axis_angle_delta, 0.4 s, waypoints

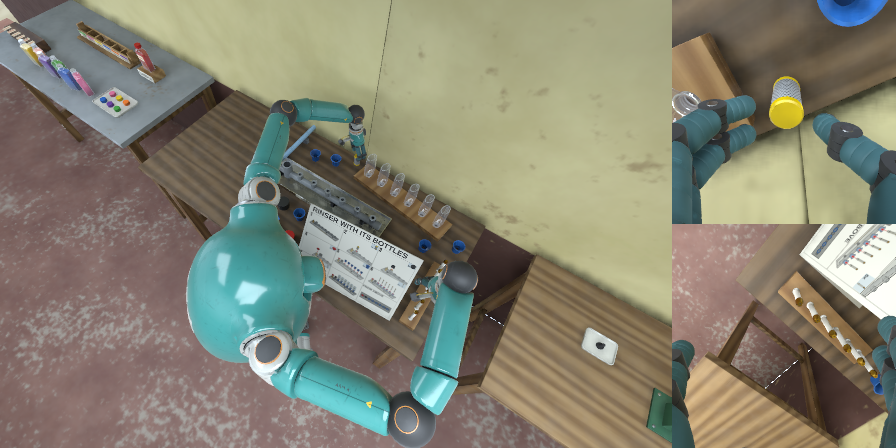R 468 -171 313, 0 0 -100, 0 100 0, 126, tips 0 -75 146, 12 74 147, -12 74 147. L 456 602 79, 11 2 -99, -22 98 -1, 41, tips 0 30 146, 12 -28 146, -12 -28 146. Base. Camera 139 -352 1219, 12 47 -88, 98 -20 3

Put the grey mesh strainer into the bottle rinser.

right position: 0.0 0.0 0.0
left position: 0.5 0.5 -2.4; rotation: 0.41 -0.91 0.04 1.3; gripper: 2.5; thumb: 0.0 -0.9 0.0; index: 0.0 0.8 0.0; middle: 0.0 0.8 0.0
base: 0.0 0.0 0.0
